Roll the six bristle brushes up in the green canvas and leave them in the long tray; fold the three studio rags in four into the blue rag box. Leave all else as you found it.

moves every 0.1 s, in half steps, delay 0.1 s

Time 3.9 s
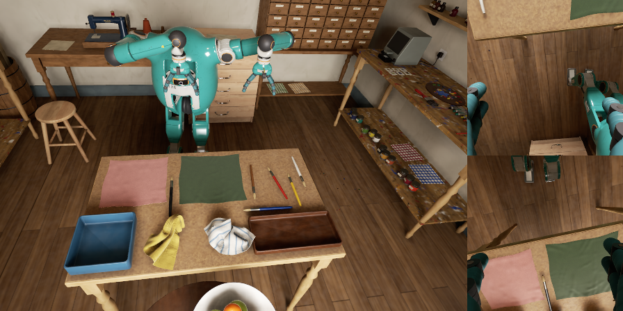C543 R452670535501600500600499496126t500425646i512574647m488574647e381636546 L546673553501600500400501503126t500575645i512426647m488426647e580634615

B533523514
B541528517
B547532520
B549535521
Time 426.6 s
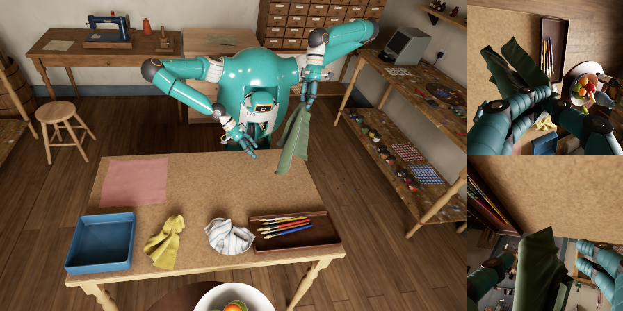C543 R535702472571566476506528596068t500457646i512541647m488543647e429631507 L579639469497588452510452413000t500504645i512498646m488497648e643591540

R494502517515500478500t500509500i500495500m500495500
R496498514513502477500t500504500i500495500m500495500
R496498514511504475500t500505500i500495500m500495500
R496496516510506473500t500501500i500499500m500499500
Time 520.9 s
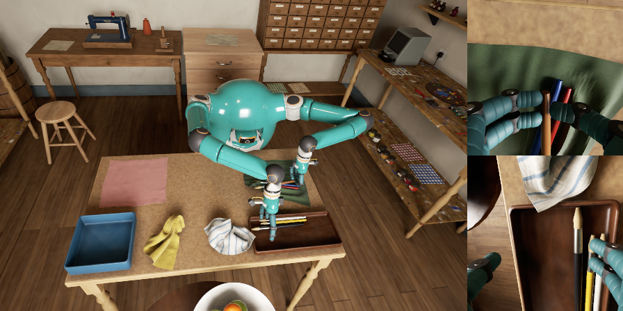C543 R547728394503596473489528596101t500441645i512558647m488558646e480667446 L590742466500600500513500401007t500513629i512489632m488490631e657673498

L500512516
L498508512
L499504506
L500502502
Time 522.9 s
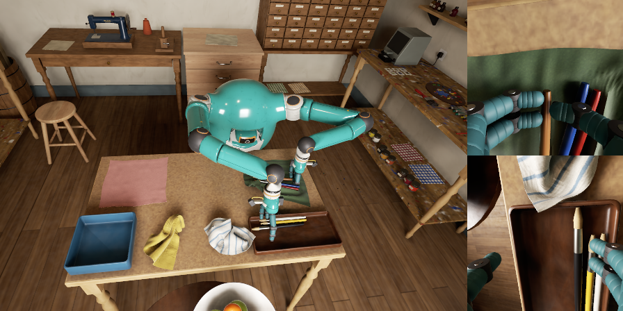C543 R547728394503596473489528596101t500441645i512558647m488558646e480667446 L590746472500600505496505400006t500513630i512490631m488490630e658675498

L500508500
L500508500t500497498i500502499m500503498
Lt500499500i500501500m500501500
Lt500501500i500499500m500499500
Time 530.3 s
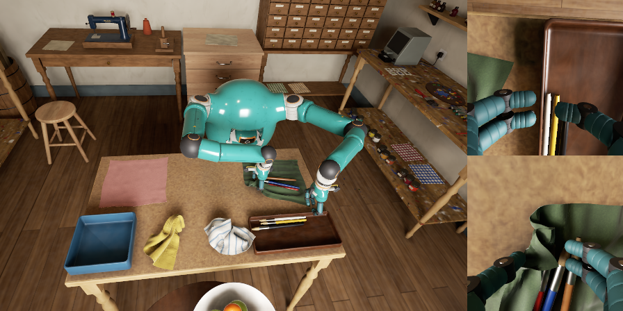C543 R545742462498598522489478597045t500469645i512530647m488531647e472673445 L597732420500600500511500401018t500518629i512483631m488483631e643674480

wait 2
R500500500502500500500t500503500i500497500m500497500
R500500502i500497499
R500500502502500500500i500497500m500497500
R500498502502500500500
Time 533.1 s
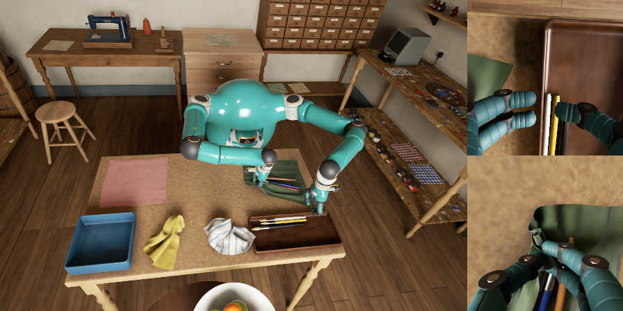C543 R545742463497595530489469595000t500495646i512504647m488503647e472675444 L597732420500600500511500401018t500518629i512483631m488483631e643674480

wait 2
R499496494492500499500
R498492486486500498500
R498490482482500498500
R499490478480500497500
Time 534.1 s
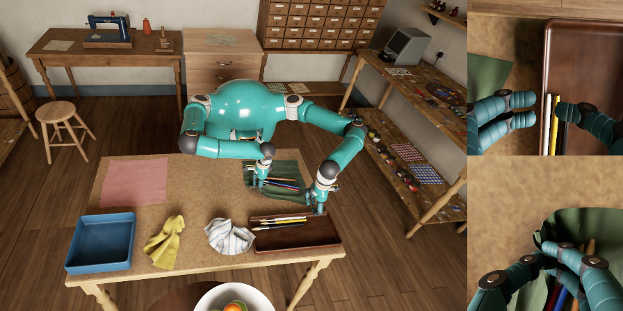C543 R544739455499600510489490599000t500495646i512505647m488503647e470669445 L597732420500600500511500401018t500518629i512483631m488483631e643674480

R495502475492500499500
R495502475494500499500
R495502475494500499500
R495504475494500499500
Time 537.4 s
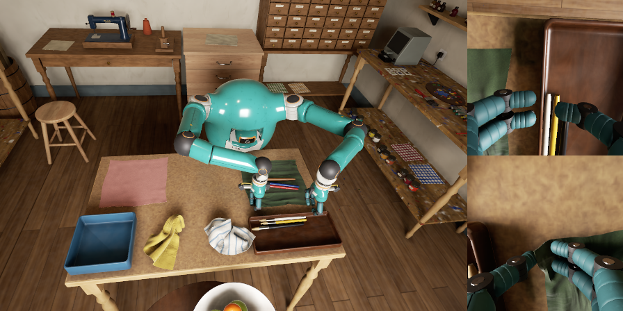C543 R540744430500600495489505599016t500483645i512516646m488516646e467671445 L597732420500600500511500401018t500518629i512483631m488483631e643674480

R498500488492500499500i500503500
R497500492t500497500i500503500m500503500
R499496494494500499500m500502500
R499492496t500498500i500503500m500503500
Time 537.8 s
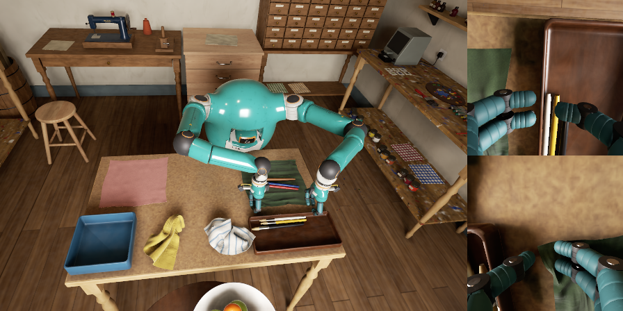C543 R540744427501600490489510599022t500480645i512519646m488519646e466671445 L597732420500600500511500401018t500518629i512483631m488483631e643674480

R498486500496500499500
R496480499496500499500t500497500i500503500m500503500
R496478499t500498500
R496478499t500496500i500504500m500504500
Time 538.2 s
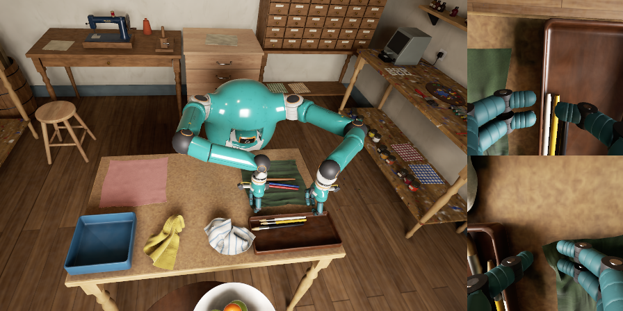C543 R539741427501599487489513599027t500477645i512522647m488522646e465669446 L597732420500600500511500401018t500518629i512483631m488483631e643674480

R493476505
R490474513t500496500i500504500m500504500
R485470522504500501500t500496500i500504500m500503500
R482468530506500501500t500496500i500504500m500504500
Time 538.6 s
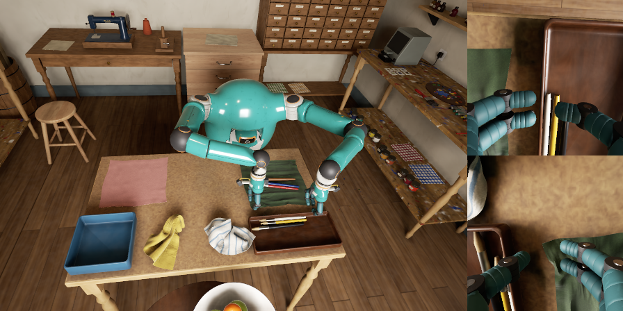C543 R538736428501599487489513599035t500474645i512525647m488525646e463666446 L597732420500600500511500401018t500518629i512483631m488483631e643674480

R481470536506500501500t500496500i500504500m500504500
R481472536506500501500t500496500i500504500m500504500
R484478530506500501500t500496500i500504500m500504500
R487484523
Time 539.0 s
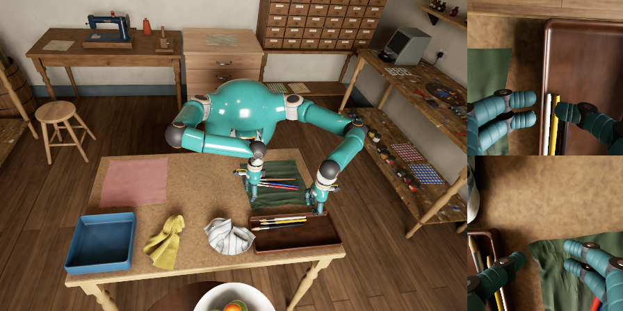C543 R533728436501600491489509599045t500468645i512530647m488530647e458662448 L597732420500600500511500401018t500518629i512483631m488483631e643674480

R494490511504500501500m500502500
R499496504
hold
hold
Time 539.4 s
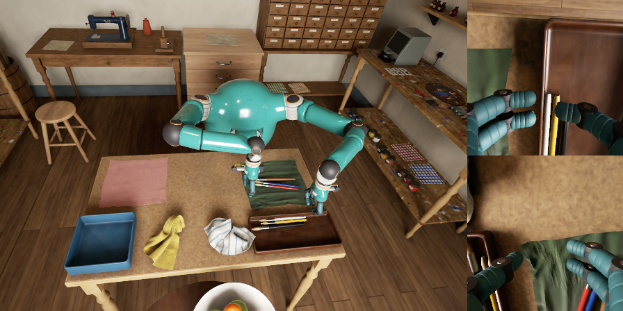C543 R532727438501600493489507599049t500466645i512532647m488532647e457661449 L597732420500600500511500401018t500518629i512483631m488483631e643674480

R494500497 L487502492m500499500
R491498495 L472504482500498500500i500499500
R485498492 L459504475
R483498492 L453504472500496500500t500501500m500499500
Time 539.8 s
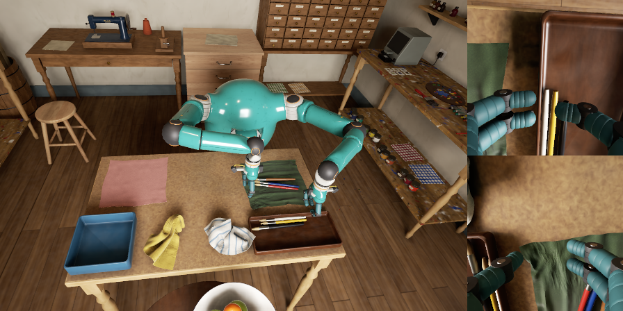C543 R531727438501600493489507599049t500466645i512533647m488532647e456662449 L594732418500600500512500401019t500518629i512483631m488483631e641675477

R483498492 L451506471
R483496492 L451506471500498500500m500499500
R481496491 L453506474500498500500
R481498491e487492506 L455508476
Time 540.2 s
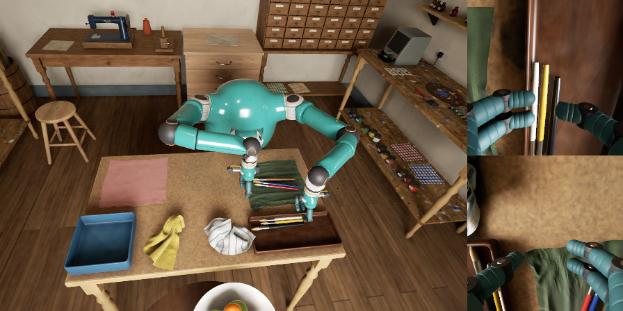C543 R528726436501600493489507599049t500466645i512533647m488532647e452662450 L584733412500600500514500401020t500519629i512482631m488482631e631676470

R481498491 L460508479500498500500
R483496494 L466510481
R481496493 L468510484
R479498491 L466514485
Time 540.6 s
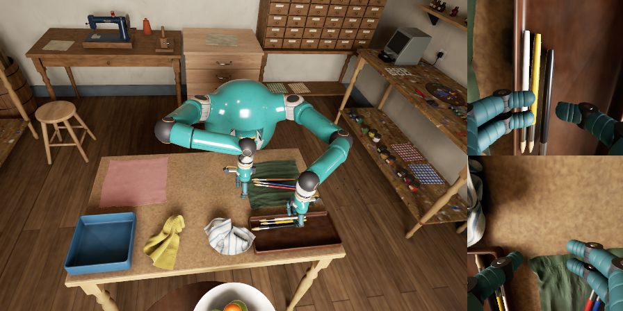C543 R523725434501600493489507599049t500466645i512533647m488532647e449661451 L575735408500600500515500401020t500519629i512482631m488482631e623678465

R479498491 L466514485
R479498493 L470514486
R481498493 L473512488
R483498494 L475512491
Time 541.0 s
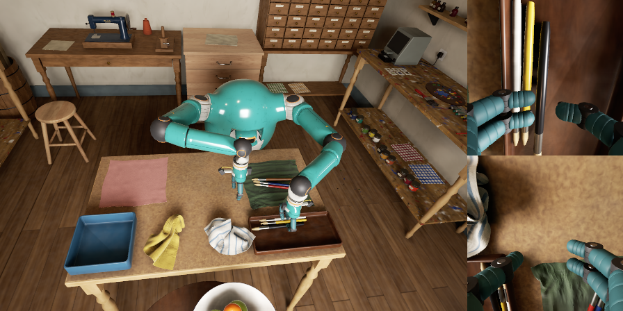C543 R519725432501600493489507599049t500466645i512533647m488532647e445661452 L568738405500600500515500401020t500519629i512482631m488482631e616679462

R487498494 L481510491
R490498497 L487508494500498500500
L492504497
R498500500
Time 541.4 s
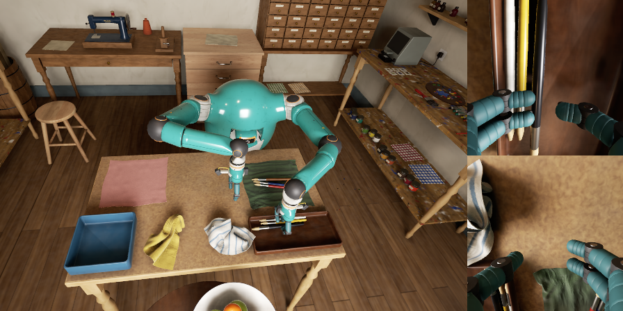C543 R516724431501600493489507599049t500466645i512533647m488532647e442661453 L564740403500600500515500401020t500519629i512482631m488482631e611681461

hold
hold
L498506502502502502500
L494512503504504502500
L494516503504504501500
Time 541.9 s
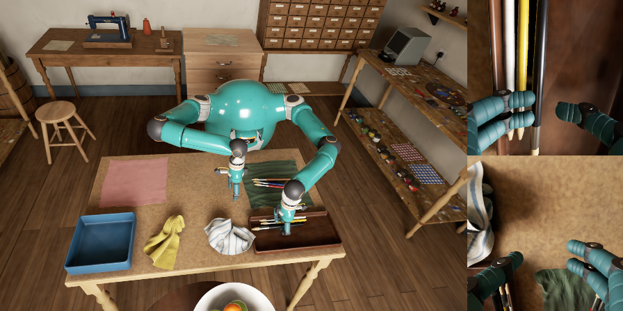C543 R515724431501600493489507599049t500466645i512533647m488532647e442661453 L563741403500600501515501401020t500519629i512482631m488482631e611681461

L494514503504502501500
L496512503
L498510502
L500508500
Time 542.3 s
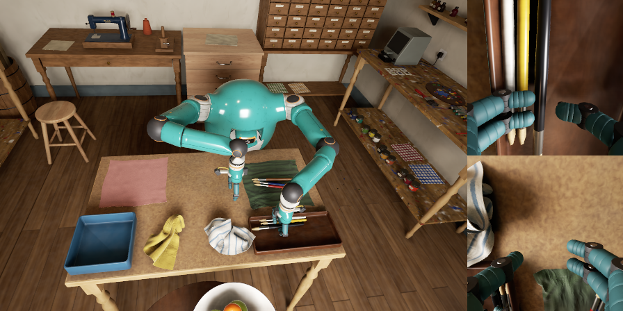C543 R515724431501600493489507599049t500466645i512533647m488532647e442661453 L562743404499600503513503401020t500519629i512482631m488482631e610683460

L500508500
hold
hold
Li500499500
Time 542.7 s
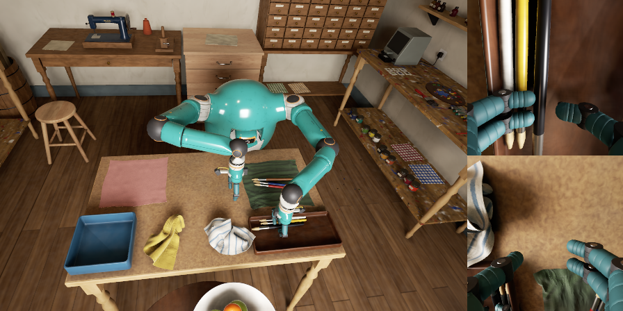C543 R515724431501600493489507599049t500466645i512533647m488532647e442661453 L562745404499600503513503401020t500519629i512482631m488482631e610684460

hold
L500500498
L502500496
L503502492
L503502490
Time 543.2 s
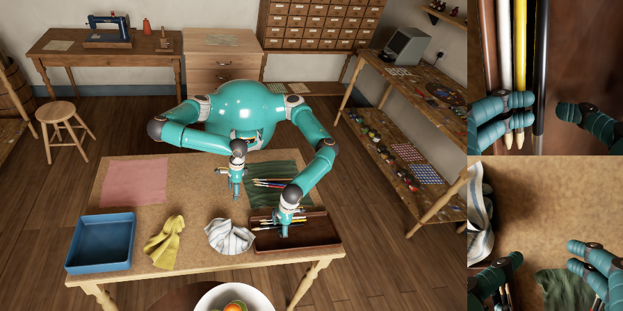C543 R515724431501600493489507599049t500466645i512533647m488532647e442661453 L562745403499600503513503401021t500519629i512481631m488482631e609684460

L503502490
L503502490
L503504490
L503504490
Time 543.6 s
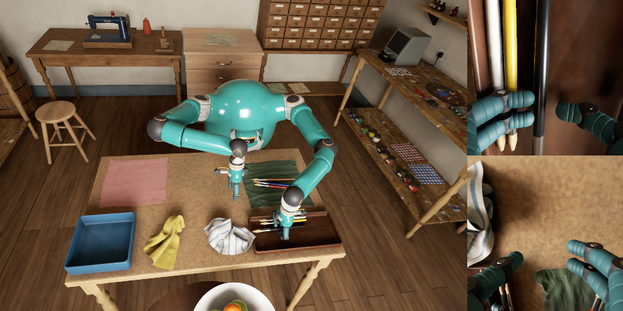C543 R515724431501600493489507599049t500466645i512533647m488532647e442661453 L563745401499600503513503401021t500519629i512481631m488482631e607684459

L503504490
L503502490
L505502491498500500500
L503500492
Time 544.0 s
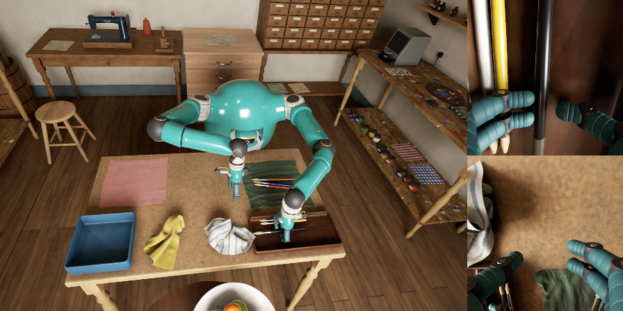C543 R515724431501600493489507599049t500466645i512533647m488532647e442661453 L563746399499600503513503401021t500519629i512481631m488482631e606685459

L503502492498500498500
L501502494
L501504496496500499500
L500506498
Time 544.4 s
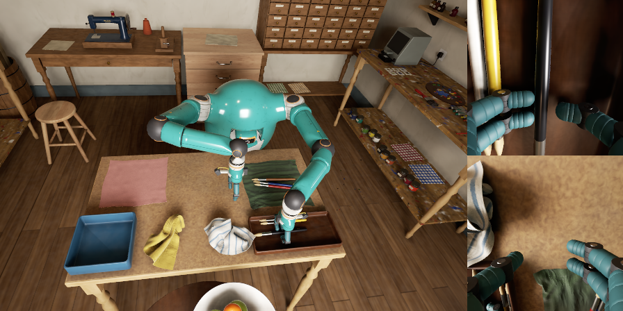C543 R515724431501600493489507599049t500466645i512533647m488532647e442661453 L564746397500600502513502401021t500519629i512481631m488482631e605685459

L502508500
hold
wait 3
Lt500496500i500504500m500504500
Lt500495500i500505500m500505500
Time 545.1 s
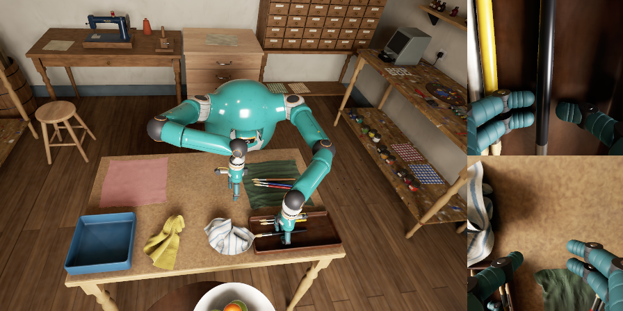C543 R515724431501600493489507599049t500466645i512533647m488532647e442661453 L564747397500600501513501401021t500519629i512481631m488482631e606685459

Lm500505500
Lt500499500i500505500m500505500
Lt500500499i500501499m500501499
Lt500498498i500502498m500502498
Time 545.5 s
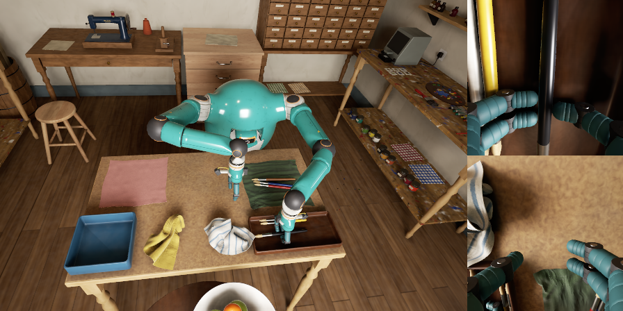C543 R515724431501600493489507599049t500466645i512533647m488532647e442661453 L564747397500600501513501401014t500516630i512485631m488486631e606685459

hold
Lt500496498i500502499m500503499
Lt500497499
hold
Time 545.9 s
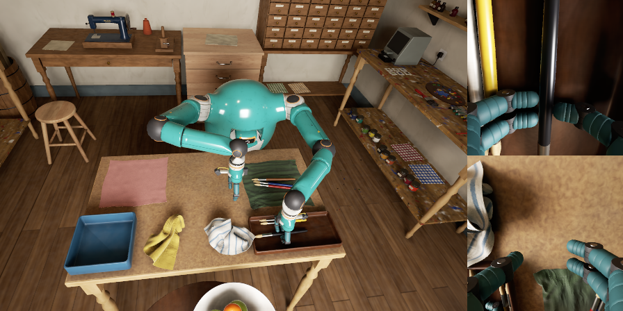C543 R515724431501600493489507599049t500466645i512533647m488532647e442661453 L564747397500600501513501401013t500516629i512486630m488486630e606685459

hold
hold
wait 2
L500494502
L502488502
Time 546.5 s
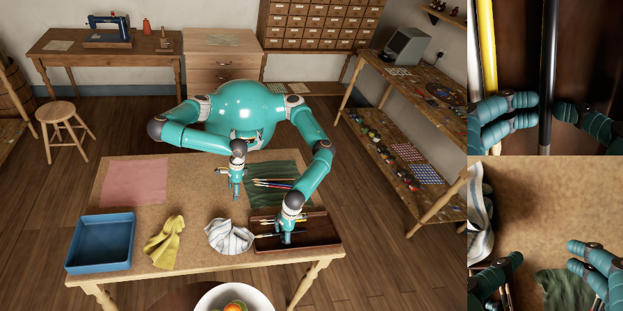C543 R515724431501600493489507599049t500466645i512533647m488532647e442661453 L564747397500600501513501401013t500516629i512486630m488486631e606685459

L504482502498500500500
L504480502t500497499i500502500
L504478501
L504478502
